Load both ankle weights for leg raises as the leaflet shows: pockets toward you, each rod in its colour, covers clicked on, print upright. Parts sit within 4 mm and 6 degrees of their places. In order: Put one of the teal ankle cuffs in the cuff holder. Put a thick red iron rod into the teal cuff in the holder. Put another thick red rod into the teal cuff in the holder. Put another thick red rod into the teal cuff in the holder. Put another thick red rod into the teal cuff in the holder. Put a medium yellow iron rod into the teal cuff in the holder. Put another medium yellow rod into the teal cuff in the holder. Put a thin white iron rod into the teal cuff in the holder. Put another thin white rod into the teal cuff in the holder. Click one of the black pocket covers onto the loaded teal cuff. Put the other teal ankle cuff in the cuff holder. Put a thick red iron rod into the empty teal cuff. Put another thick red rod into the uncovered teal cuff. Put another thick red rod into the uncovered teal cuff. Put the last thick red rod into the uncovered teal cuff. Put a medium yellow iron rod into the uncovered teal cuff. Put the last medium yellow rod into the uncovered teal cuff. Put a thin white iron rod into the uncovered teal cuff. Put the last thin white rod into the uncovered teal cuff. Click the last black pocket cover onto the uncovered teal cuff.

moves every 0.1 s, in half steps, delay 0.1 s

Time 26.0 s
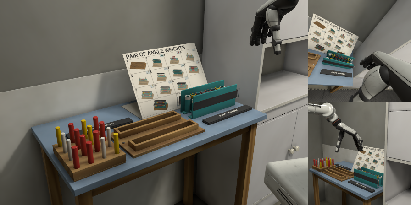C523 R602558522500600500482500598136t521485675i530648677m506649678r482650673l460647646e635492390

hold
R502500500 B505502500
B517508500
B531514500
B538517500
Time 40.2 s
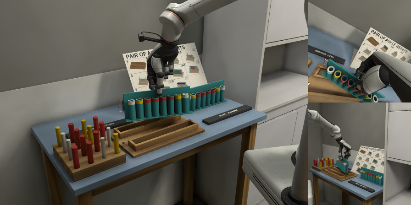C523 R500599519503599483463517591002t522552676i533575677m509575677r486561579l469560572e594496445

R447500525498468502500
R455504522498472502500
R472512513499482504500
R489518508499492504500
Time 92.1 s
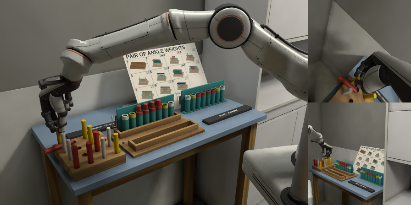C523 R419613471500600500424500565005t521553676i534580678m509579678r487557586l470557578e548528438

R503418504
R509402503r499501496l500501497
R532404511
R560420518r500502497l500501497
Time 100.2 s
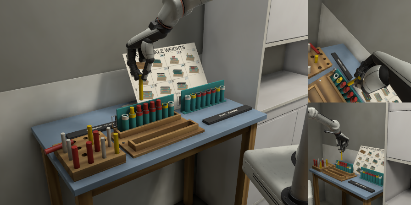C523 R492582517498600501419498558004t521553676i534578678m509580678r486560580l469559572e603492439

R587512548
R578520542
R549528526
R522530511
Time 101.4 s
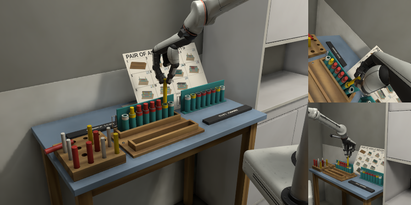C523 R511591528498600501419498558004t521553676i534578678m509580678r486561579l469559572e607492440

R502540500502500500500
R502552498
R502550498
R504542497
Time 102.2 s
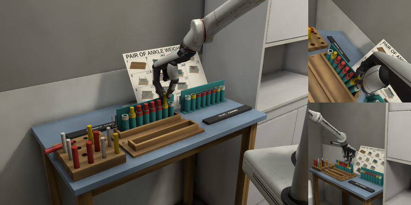C523 R511606528498600502419498558004t521553676i534578678m509580678r486561579l469559572e603493444

Rt499507498i499495499
R502496498t500502499i500498499m500498499
R502494498t500499500i500501500m500501500
R500492498t500499500i500502500m500502500
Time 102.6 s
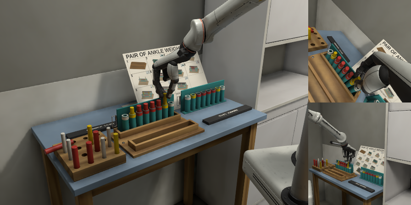C523 R510606528498600502419498558006t521552677i534578678m509580678r486561579l469559572e603493444

R488488490500502500500t500499500i500502500m500502500
R474486478t500498500i500502500m500502500
R455488461500502500500t500496500i500506500m500504500r500497504l500499502
R437492448500504500500r500497509l501497508
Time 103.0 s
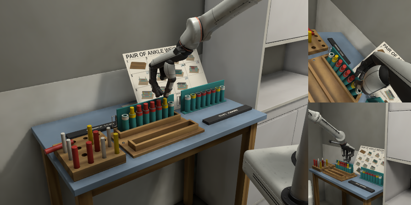C523 R506604524498600501419498559010t521550677i534581678m509583678r486561580l469559572e603493443

R427496441500504500500t501498500r500498506l501498505
R425498438500504500500r500499504l501498508
R422498436500504500500r500500503l501499506
R422496436500504502500
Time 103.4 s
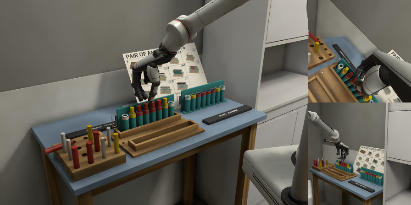C523 R488603510500600502421499562017t521548677i534586678m509585678r486557588l469556582e596495441

R423498438498506502500r500500503
R423498438r500500503
R423498440500504500500r500500503l500500501
R425498438500504500500r500500503
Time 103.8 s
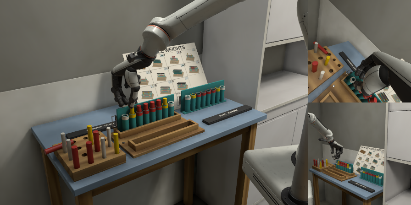C523 R470603496500600501424499565017t521548677i534586678m509585678r486557592l470556584e586498440

R422498436498504502500
R425498439498504502500
R425496439500504502500
R423498438500504502500
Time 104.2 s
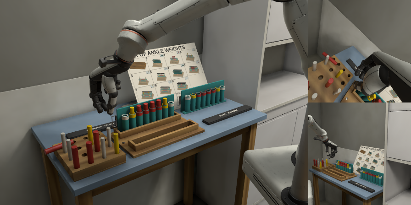C523 R455603484500600501426500567017t521548677i534586678m509585678r486557594l469556585e578501439

R423498438500504502500
R423500440500504500500
R425502439498504500500
R428506443498504502500
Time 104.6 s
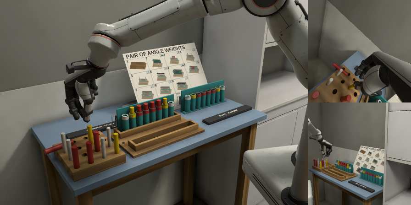C523 R438603470501600501428500570017t521548677i534586678m509585678r486557594l469556585e565509435

R441520453500504502500
R456534465
R476540480
R495534495
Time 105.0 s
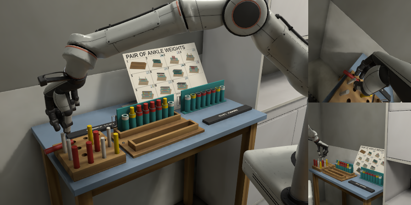C523 R425610460501600501430500571017t521548677i534586678m509586678r486557594l469556585e552521432

R504518501
R502504502
hold
hold
R504500501t500502500i500496500m500497500
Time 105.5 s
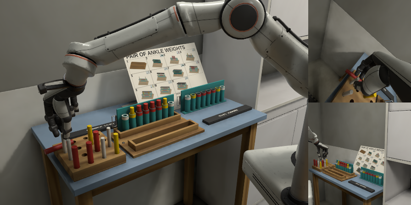C523 R425613460500600500430500571017t521548677i534586678m509585678r486557594l469556585e552521432

R504502501t500505500i500494500m500495500
R504504499i500493500m500495500
R502504500t500504500i500493500m500494500
R502502500t500504500i500493500m500494500
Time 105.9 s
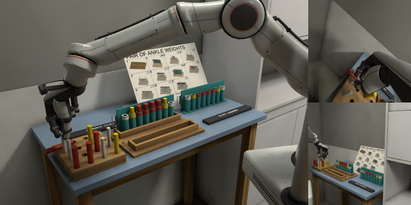C523 R426614460500600500430500571008t522552677i534580679m509581678r486557594l469556585e552521432

Rt500504500m500494499
Rt500502499i499497499m500499499
R502500500500502500500t500507497i498497498m500498498r500500498l501500498
Rt501511496i498495497m500496497r500500496l501501496
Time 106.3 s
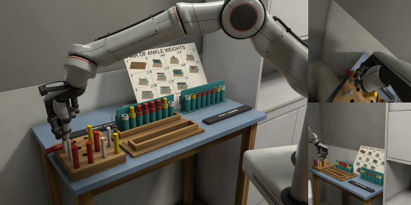C523 R426614460500600500430500571002t521553677i534575679m509577679r486557594l469556585e552521432

R502498500r500500496
Rt501511497i499494498m500495498r500500496l501501496
R502494500r500500496l501501497
R502478500t501510497r500500496l501501497
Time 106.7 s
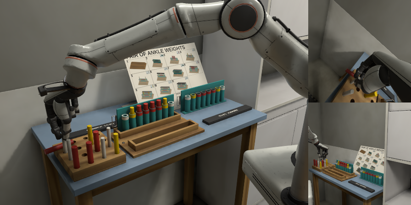C523 R426614460500600500430500572001t521555676i534576678m509577678r486557589l470557580e552521432

R502456500r500501496l500500497
R504428501r500501496l500500497
R507412503r499501496l500501497
R521410517
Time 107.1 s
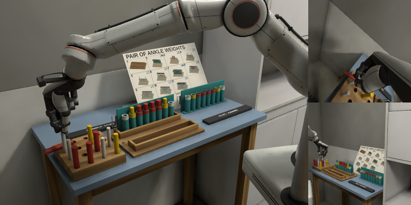C523 R426603461500600500430499572000t522555676i534575678m509577678r486558584l470558576e555518432

R540420532r499501497l500501497
R559440547
R570464555500500502500
R576484564r500502499l500501499
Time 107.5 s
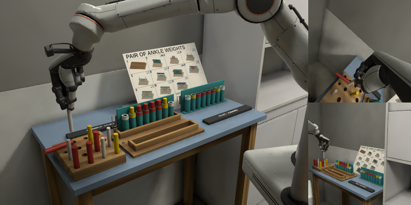C523 R433589467500600501430499572000t522555676i534575678m509577678r486559580l469559573e563511433

R578492564
R578498564502500500500
R577498562
R580498564
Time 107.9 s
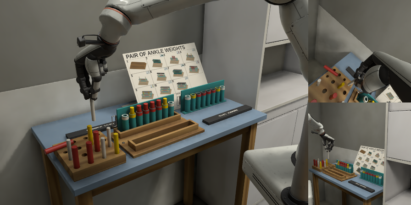C523 R450587481498600501430498572000t522555676i534575678m509577678r486560580l469560572e576502436

R577498562
R575498559502500500500
R565500552
R547508537
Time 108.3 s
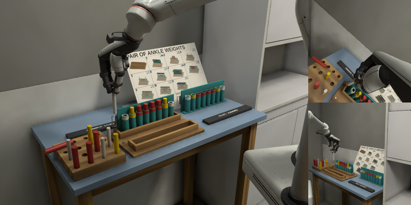C523 R466587495497600502430497571000t522555676i534575678m509577678r486560580l469560572e588497438

R526514520
R509510507
hold
hold
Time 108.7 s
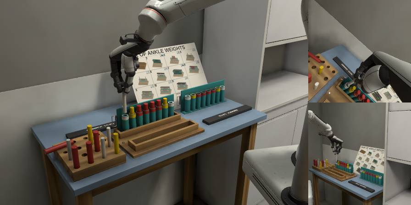C523 R472590501498600502430497571000t522555676i534575678m509577678r486560580l469560572e591496439

hold
R502502500
R502510502
R502518502
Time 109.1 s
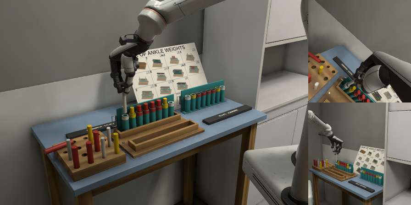C523 R472590501498600502430497572000t522555676i534575678m509577678r486560580l469560572e591496439

R502526500
R502538498
R504550497502500502500
R502550498
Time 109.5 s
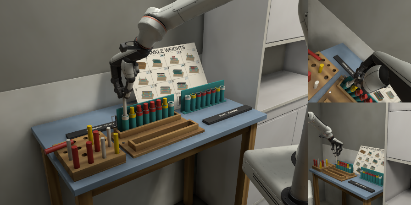C523 R472597501498600502430497572000t522555676i534575678m509577678r486560580l469560572e589496440

R502540498
R502522498500500500500
R504506499
hold
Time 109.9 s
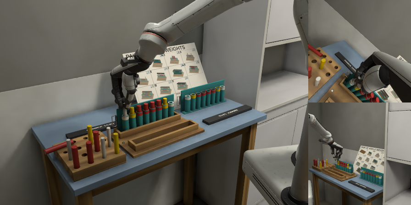C523 R472606501498600503430496571000t522555676i534575678m509577678r486560580l469560572e586498441

R502496500
Rt502510497m499494497r500501499
hold
Rt501505498i499498499m500497498
